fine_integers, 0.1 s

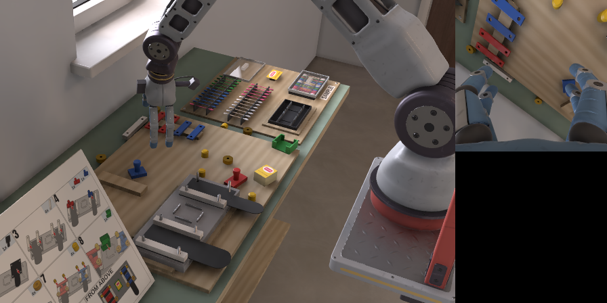R 877 -123 108, 17 -20 -96, -59 76 -26, 120, tips 18 -68 146, 18 68 147, -18 68 147, -18 -68 147. Camera 245 1003 899, 30 -77 -56, -91 -40 6
87707,-12291,10794,-9771,28563,-3758,11958,1842,-6781,14643,1842,6778,14677,-1842,6767,14691,-1842,-6777,14692

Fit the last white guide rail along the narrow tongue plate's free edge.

93005,-15798,10098,-5875,28423,-2357,11983,1842,-6794,14636,1842,6825,14664,-1842,6773,14688,-1842,-6813,14690
